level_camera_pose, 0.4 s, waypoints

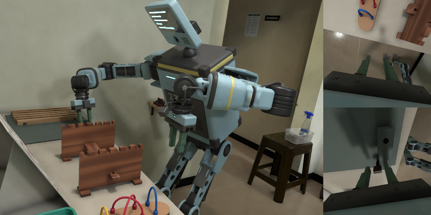R -340 487 1311, 20 96 -18, 72 -2 69, 38. L 87 364 841, -1 100 0, -53 -1 85, 39. Base. Camera 546, 3 27 96, 99 -10 0
R415622578520596482572498569038 L522591460499600500447499585039 B500500500

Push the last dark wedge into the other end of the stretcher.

R415622578520596482572498569000
